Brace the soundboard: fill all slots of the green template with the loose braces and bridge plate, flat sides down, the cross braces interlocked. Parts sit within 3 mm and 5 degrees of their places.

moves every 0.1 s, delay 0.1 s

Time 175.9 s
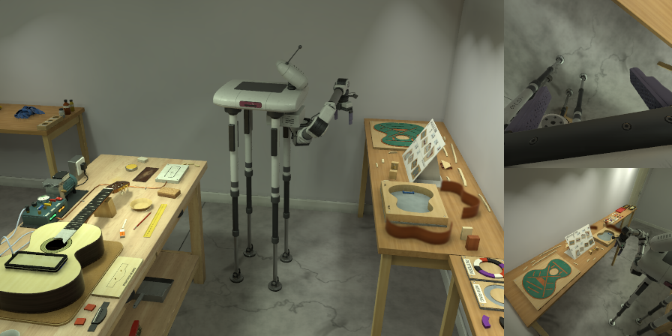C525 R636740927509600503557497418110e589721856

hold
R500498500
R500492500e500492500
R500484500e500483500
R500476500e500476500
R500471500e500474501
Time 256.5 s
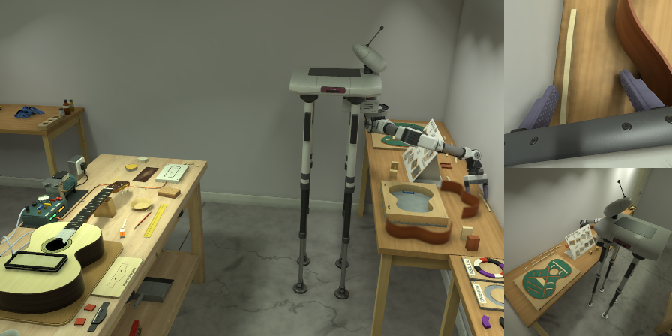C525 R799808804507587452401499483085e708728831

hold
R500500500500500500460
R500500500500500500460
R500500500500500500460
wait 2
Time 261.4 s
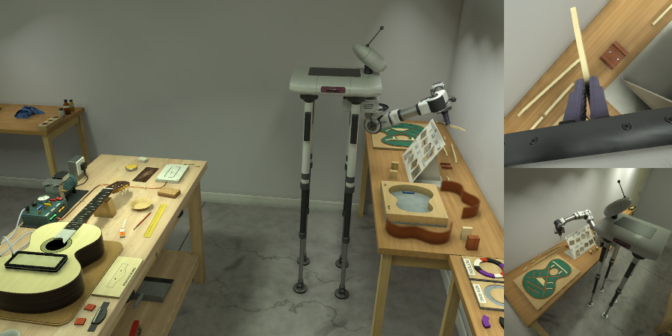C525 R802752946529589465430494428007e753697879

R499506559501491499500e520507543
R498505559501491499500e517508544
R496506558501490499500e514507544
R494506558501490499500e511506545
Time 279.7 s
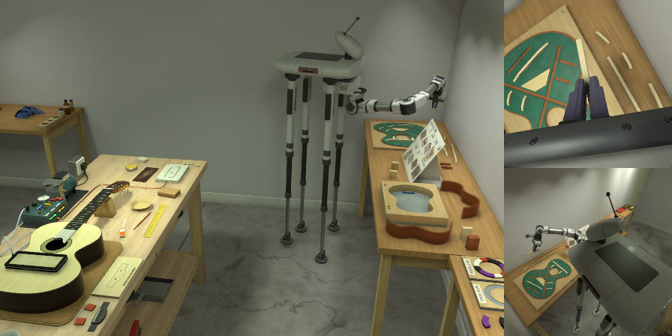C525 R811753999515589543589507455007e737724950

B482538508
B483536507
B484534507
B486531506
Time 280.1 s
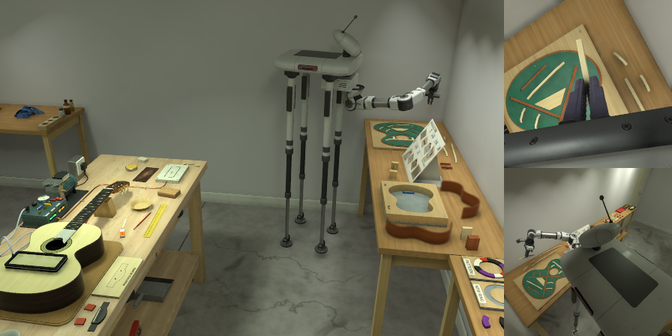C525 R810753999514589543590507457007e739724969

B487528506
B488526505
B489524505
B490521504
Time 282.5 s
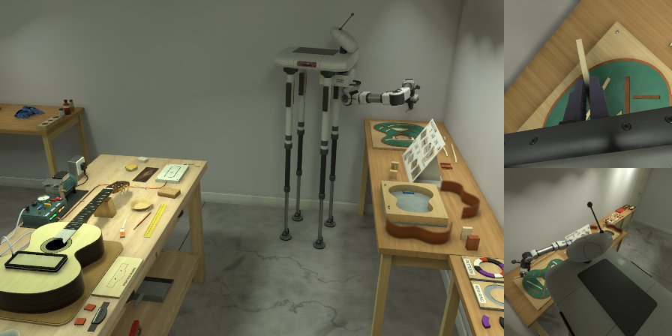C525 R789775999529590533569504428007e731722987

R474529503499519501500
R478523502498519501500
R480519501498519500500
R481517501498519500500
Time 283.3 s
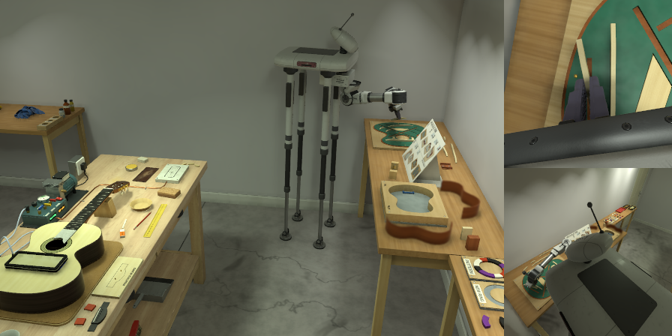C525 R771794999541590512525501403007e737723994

R490515500499511500500
R493514500499508500500
R496509500
hold
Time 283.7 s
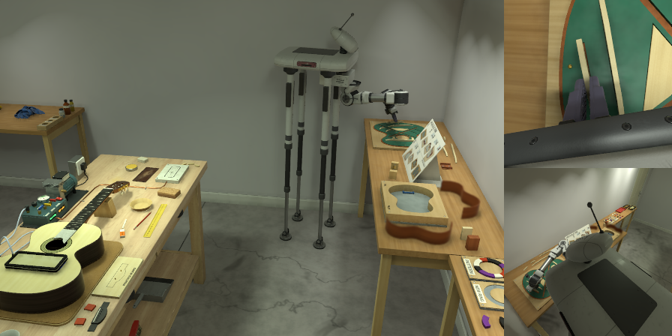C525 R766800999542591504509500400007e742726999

hold
hold
R501504500
R501507500
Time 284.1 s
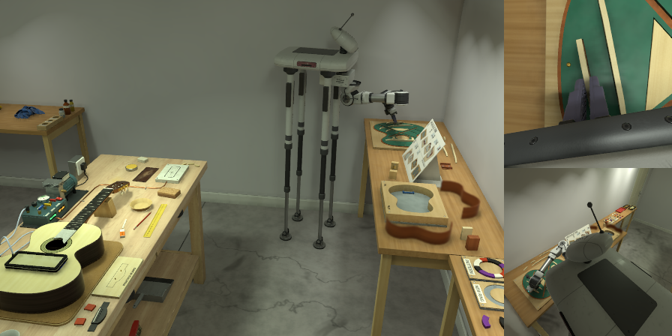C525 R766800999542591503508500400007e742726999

R501509500
R501507501
hold
hold
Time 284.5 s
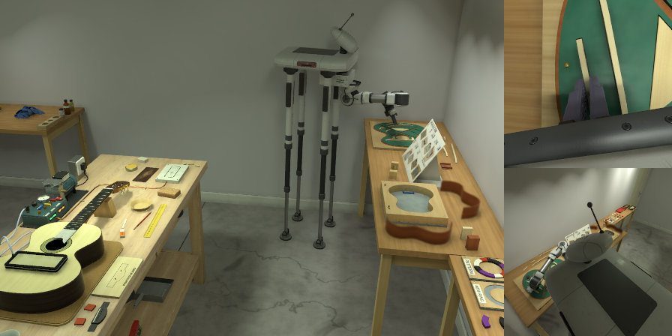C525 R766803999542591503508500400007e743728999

hold
R500501500500500501520
hold
hold
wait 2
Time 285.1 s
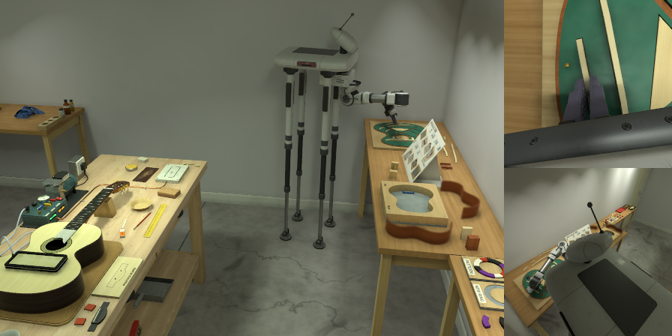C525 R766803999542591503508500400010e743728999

hold
R500495499
R500486500
R504478496500503500500
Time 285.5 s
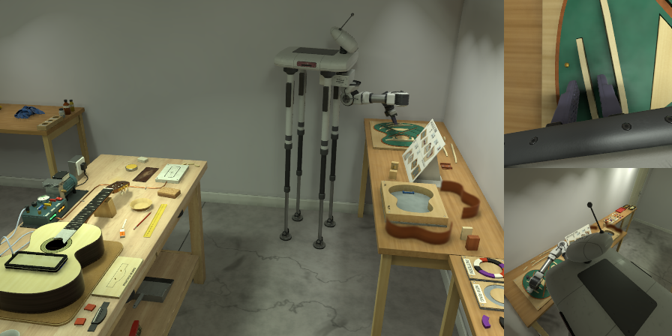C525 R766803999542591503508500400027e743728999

R513477490501508500500
R523482482501514500500
R530490478502518499500
R533497476502520499500
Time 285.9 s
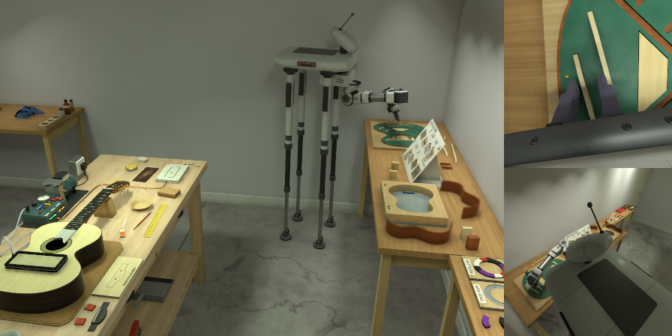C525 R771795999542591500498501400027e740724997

R534501474502520499500
R534502473502520499500
R534502473502520499500
R535503472501520499500
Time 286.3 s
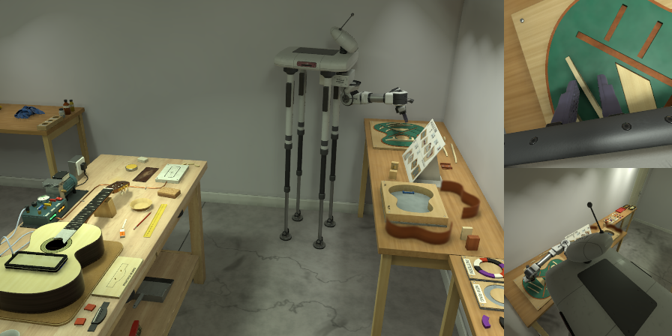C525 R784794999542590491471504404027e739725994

R536504471501520499500
R538504469501520498500
R540503467502520498500
R540501465501520498500
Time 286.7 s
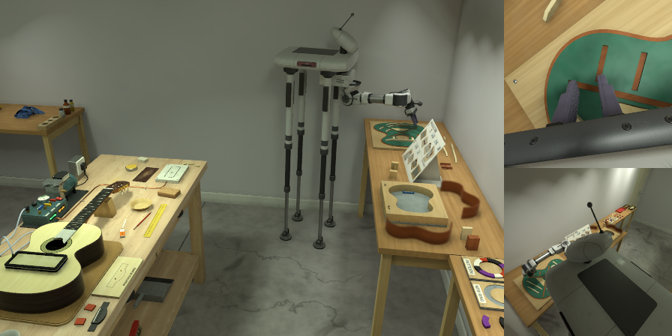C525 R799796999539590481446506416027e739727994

R539500465501520498500
R535499469501520497500
R530498474501520497500
R526498478500520497500
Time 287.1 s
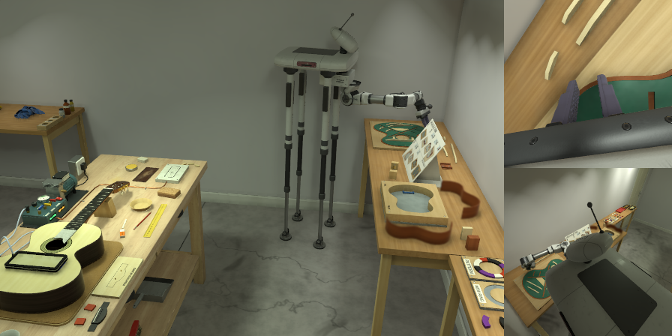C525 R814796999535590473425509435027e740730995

R524498480500520497500
R522499481500519498500
R522499482500519498500
R520500484500518498500
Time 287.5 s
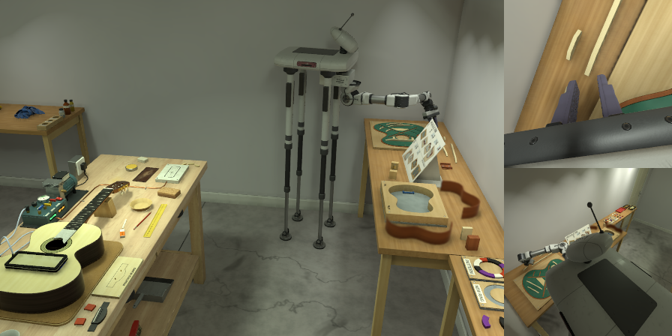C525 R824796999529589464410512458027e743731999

R518501485500517497500
R515504487500514498500
R512506489500510498500
R507506492500506499500
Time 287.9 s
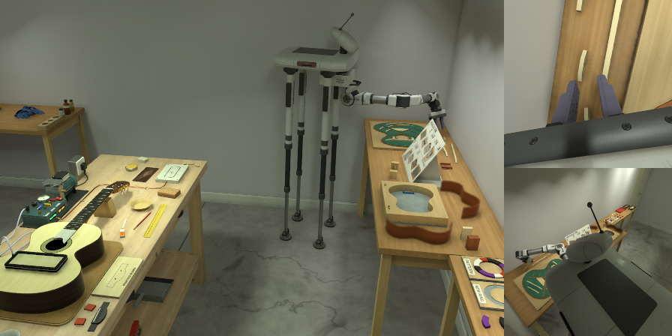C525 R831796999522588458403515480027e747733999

R503503496
hold
hold
R504506497
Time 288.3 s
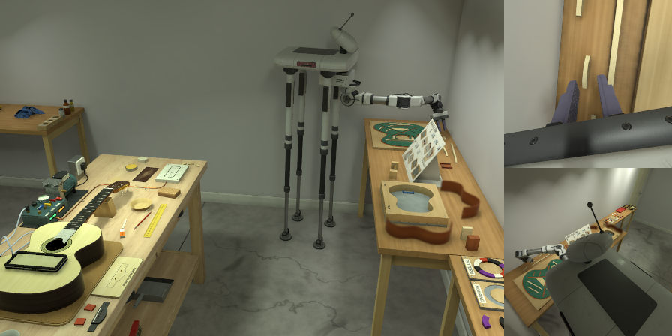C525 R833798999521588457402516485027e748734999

R507512493499499500500
R509520490
R508523489500499500500
R507521490
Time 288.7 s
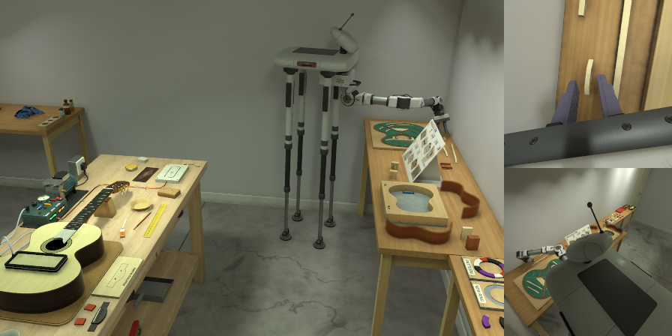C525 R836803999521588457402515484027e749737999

R504516492
R502509496
hold
hold
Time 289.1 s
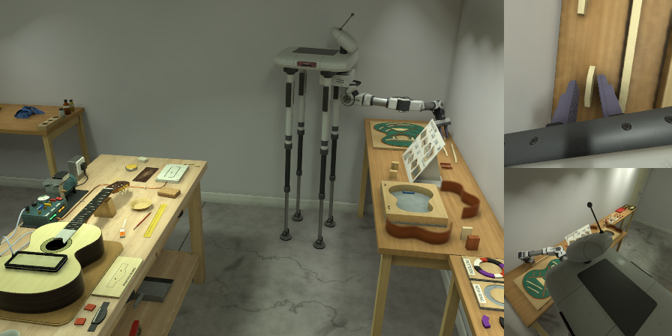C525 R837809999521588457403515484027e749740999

R500500500
hold
R500500500500500500473
hold
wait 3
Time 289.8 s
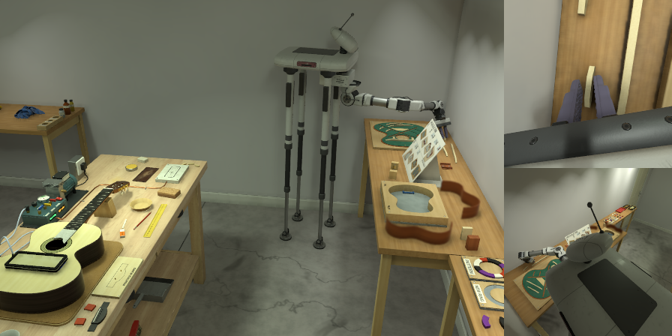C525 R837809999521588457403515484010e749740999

hold
hold
hold
R500491500
R499482501500499500500
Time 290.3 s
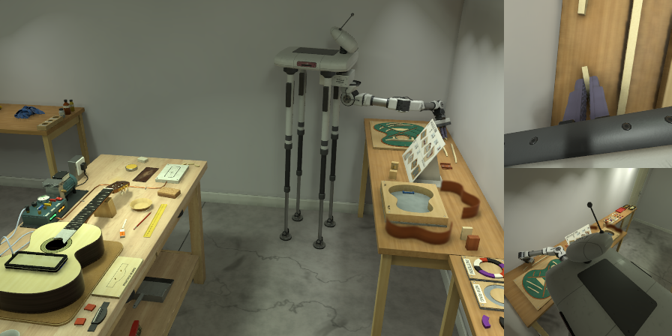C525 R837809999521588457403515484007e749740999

R492473506500497501500
R482473513499494502500
R471479522499490503500
R462488529499487505500
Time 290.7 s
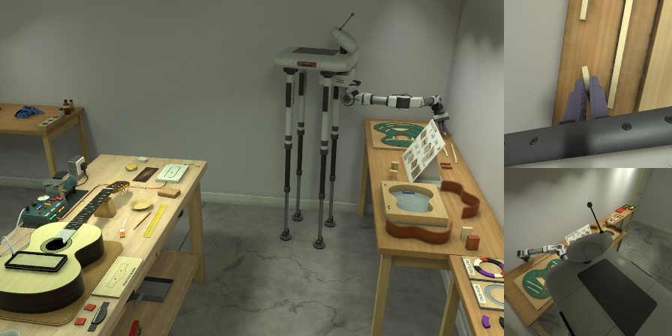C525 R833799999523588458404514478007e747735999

R457492532498486507500
R456493533497486508500
R457496533498486507500
R458501532498486506500
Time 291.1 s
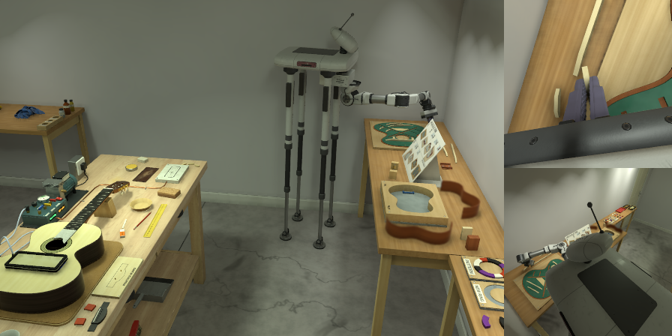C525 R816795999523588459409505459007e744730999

R463506528498488504500
R469510523499490503500
R478513517500493501500
R486513510500495501500
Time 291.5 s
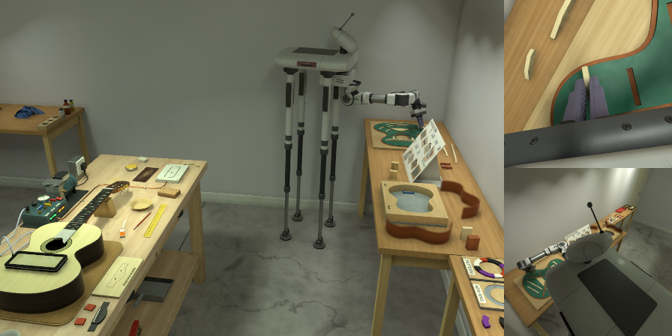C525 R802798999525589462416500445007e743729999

R494509505
hold
hold
hold
R500504500
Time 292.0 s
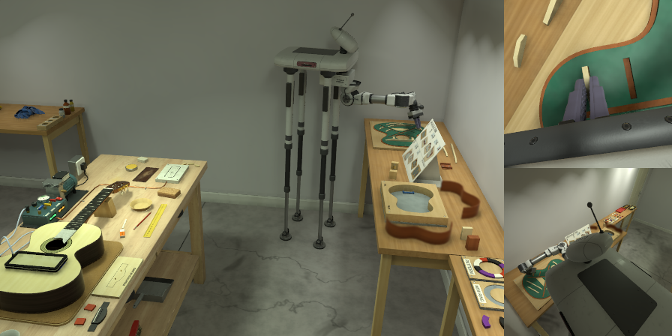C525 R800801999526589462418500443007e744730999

R500507501
R500509501
R500507500
R500504500
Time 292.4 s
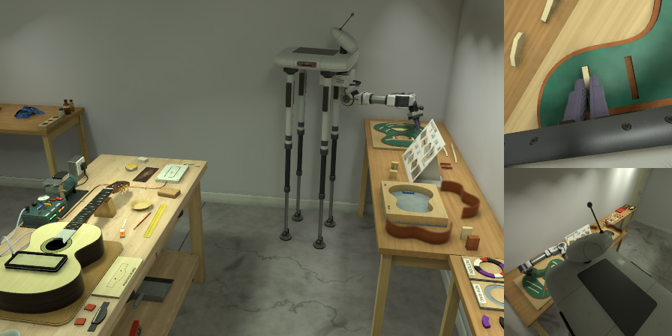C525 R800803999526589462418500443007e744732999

hold
hold
R500501500500500500517
hold
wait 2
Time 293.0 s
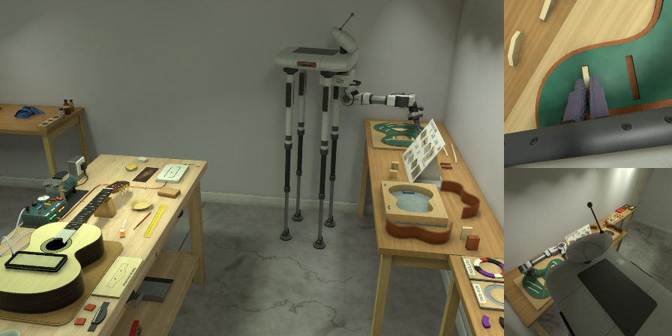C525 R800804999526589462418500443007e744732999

hold
hold
R501495500
R501486500
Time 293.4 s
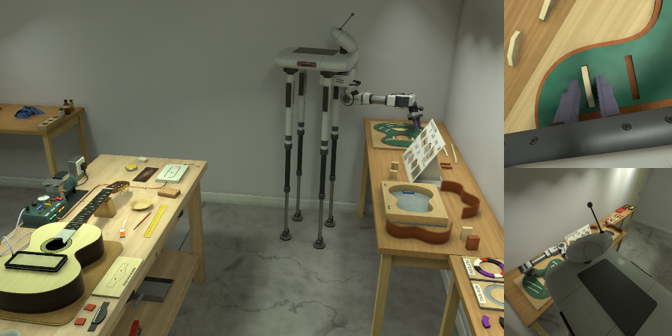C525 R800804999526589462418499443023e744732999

R506478501500503500500
R516476504500508500500
R528484506501514500500
R537496507501518500500
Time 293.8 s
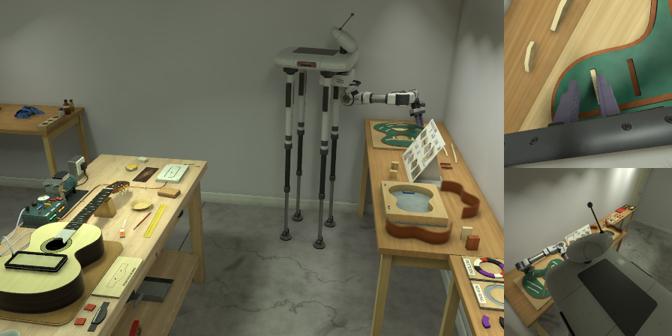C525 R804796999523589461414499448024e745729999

R543503506501520500500
R548503504500520500500
R546500503500520500500
R538498504500518500500
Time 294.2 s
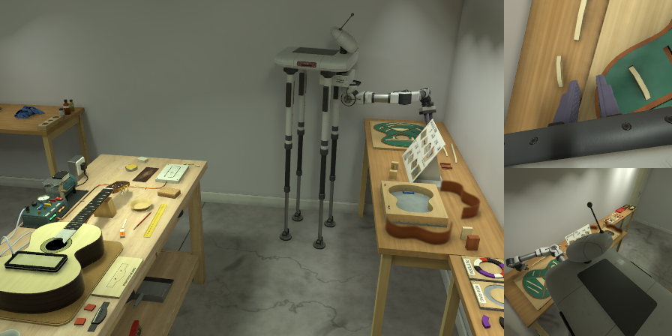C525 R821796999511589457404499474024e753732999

R528500504500514499500
R520505502500510499500
R512507499500506499500
R506505499
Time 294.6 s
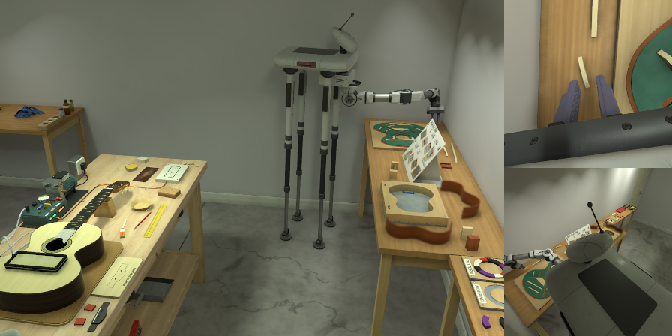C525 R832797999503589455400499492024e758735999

hold
hold
hold
R501505497500497500500
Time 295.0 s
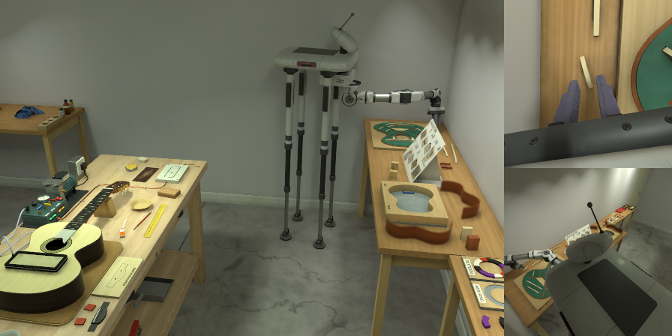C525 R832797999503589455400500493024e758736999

R502511494500494500500
R503520490500494500500
R503524488500496500500
R503523489
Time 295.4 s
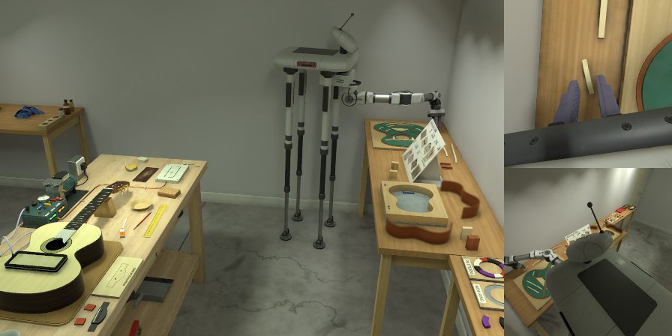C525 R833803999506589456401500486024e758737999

R502518491
R501510495
hold
hold
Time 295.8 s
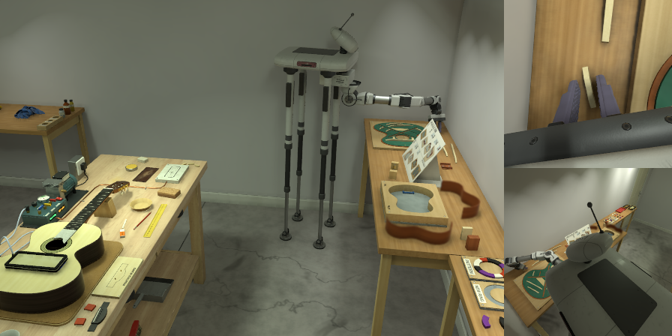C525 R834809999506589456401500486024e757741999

hold
R500500501500499500476
hold
hold
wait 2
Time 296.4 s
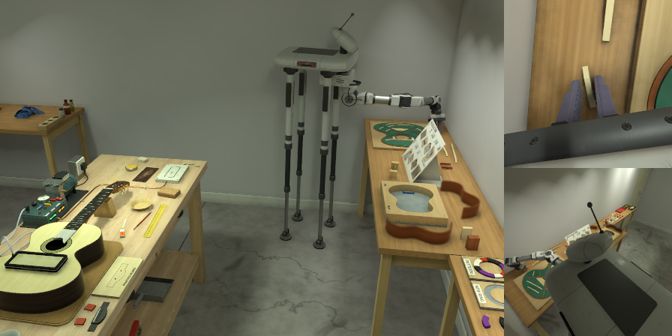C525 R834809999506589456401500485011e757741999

hold
R500495500
R500486500
R494476499500499500500
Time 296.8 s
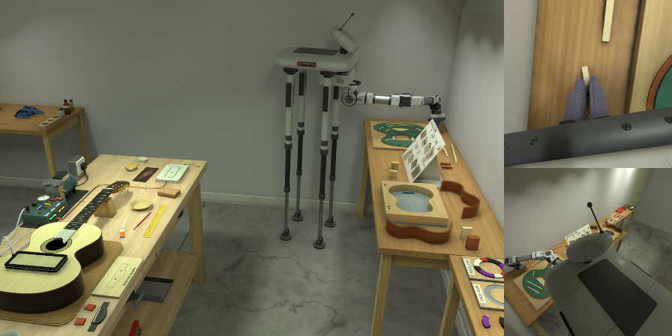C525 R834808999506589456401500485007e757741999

R483470497500496500500
R469472494501492500500
R457480492501489501500
R449487491501487502500
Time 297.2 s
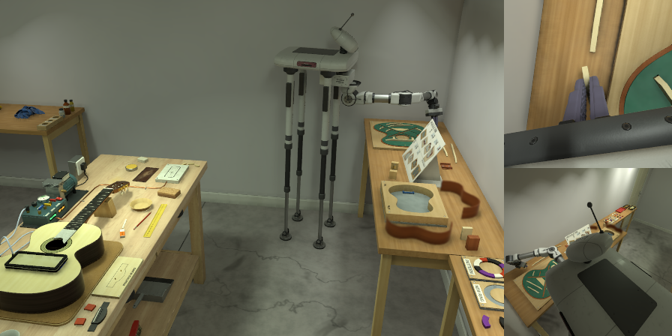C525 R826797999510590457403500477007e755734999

R447489490501486502500
R447492490500485501500
R447498490500485500500
R450506493499485500500
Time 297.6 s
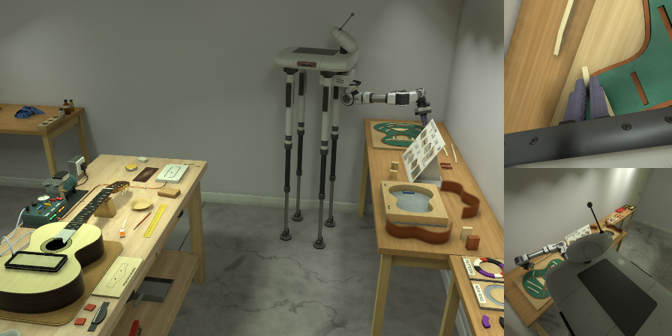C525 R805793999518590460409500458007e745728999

R457513495499487500500
R467517498499490500500
R479517499500494500500
R489513500501497500500
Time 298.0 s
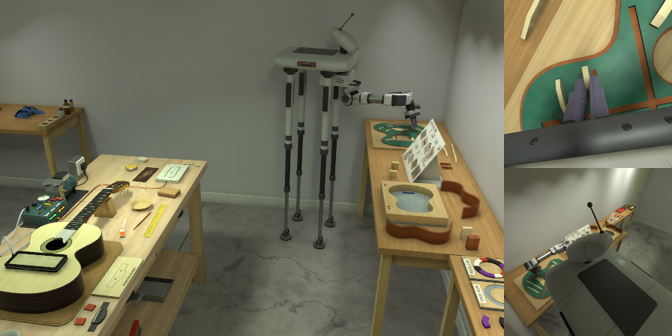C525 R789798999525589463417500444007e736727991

hold
R499502499500499500500
hold
hold
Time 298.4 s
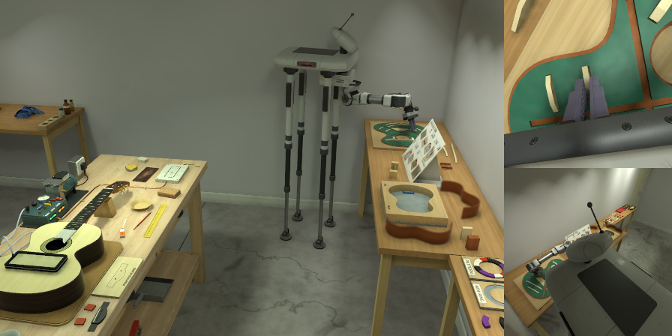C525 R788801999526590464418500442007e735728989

R500504500
R500507500
R500509500
R500507500
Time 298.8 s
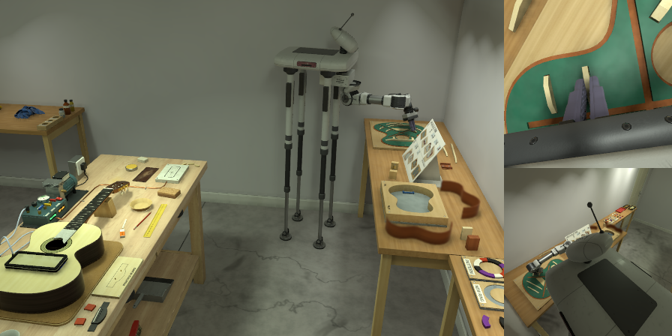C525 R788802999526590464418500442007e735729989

hold
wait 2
R500501500500500500519
hold
hold
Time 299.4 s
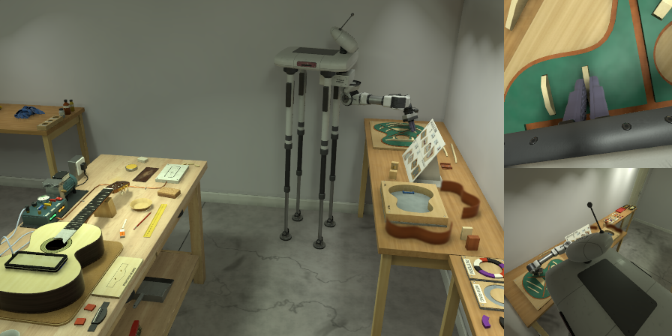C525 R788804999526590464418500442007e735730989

hold
hold
hold
R499496499
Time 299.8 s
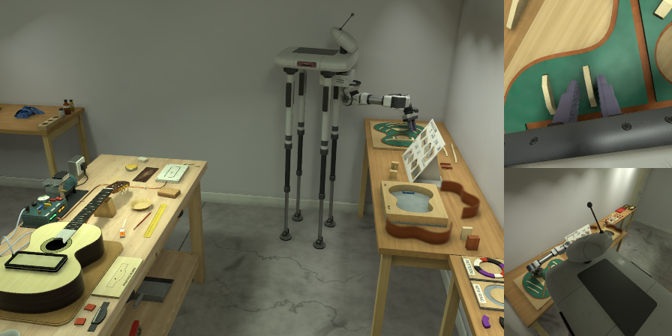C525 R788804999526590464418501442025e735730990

R499487499
R504478495500503500500
R510475487500507500500
R518482476499513500500
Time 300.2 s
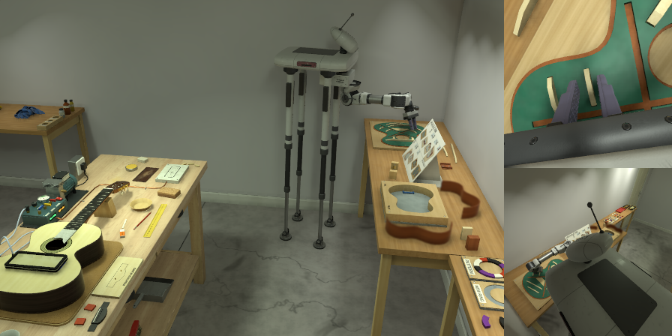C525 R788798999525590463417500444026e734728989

R524493468500517501500
R528503462500519501500
R530506458501519500500
R530505457501519500500
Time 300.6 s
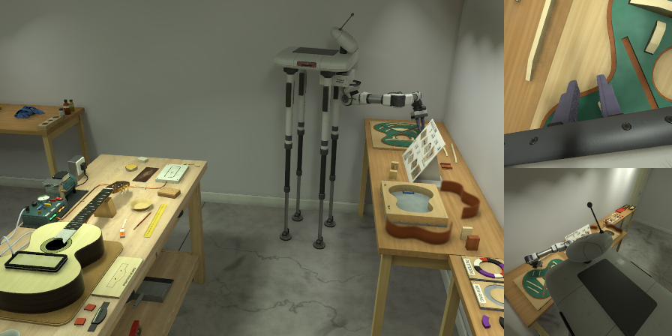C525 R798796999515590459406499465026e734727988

R530500456501520500500
R529495458500520500500
R529492461500519499500
R526492466500518499500
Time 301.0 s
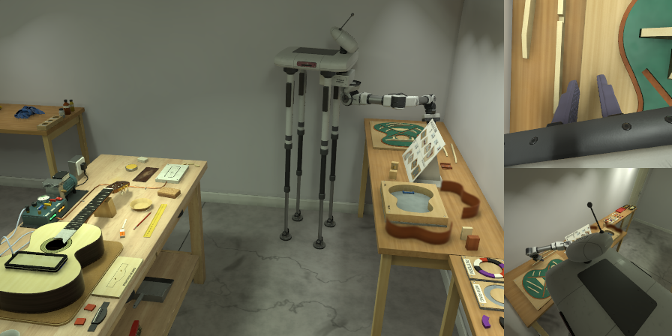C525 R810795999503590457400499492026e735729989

R523494471500516499500
R517498476500513500500
R512503481500509500500
R507505487500505500500
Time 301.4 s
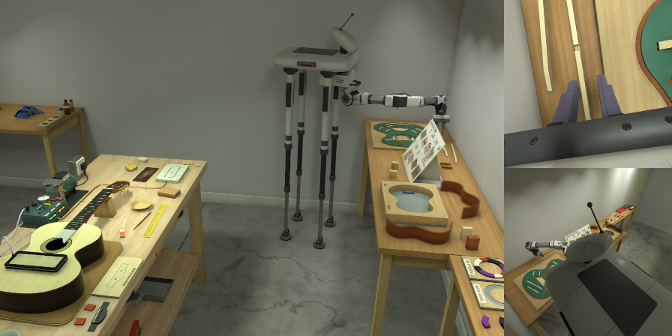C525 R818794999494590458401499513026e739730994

R503503494499502499500
hold
hold
R500500500500500500500
